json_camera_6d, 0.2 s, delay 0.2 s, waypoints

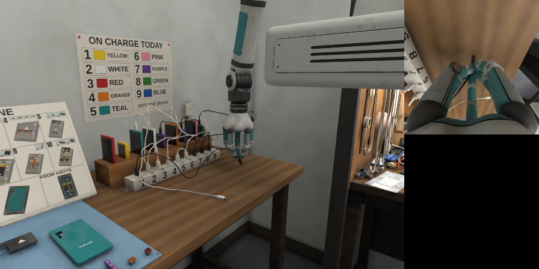R 124 69 942, 1 97 23, -8 23 -97, 1, tips 0 -5 144, 13 -3 147, 5 8 144, -6 9 145, -10 -1 146. Base. Camera 354, -1 -97 -23
{"arm": {"position": [0.124, 0.069, 0.942], "rotation": [0.996, 0.009, -0.084, -0.084, 0.230, -0.969], "gripper": 0.001, "thumb": [0.000, -0.005, 0.144], "index": [0.013, -0.003, 0.147], "middle": [0.005, 0.008, 0.144], "ring": [-0.006, 0.009, 0.145], "little": [-0.010, -0.001, 0.146]}, "base": [0.000, 0.000, 0.000]}

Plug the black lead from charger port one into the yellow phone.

{"arm": {"position": [0.124, 0.069, 0.942], "rotation": [0.997, 0.007, -0.075, -0.075, 0.230, -0.970], "gripper": 0.000, "thumb": [0.000, 0.009, 0.134], "index": [0.022, -0.007, 0.147], "middle": [-0.002, -0.003, 0.136], "ring": [0.002, -0.002, 0.136], "little": [0.004, 0.002, 0.138]}, "base": [0.000, 0.000, 0.000]}
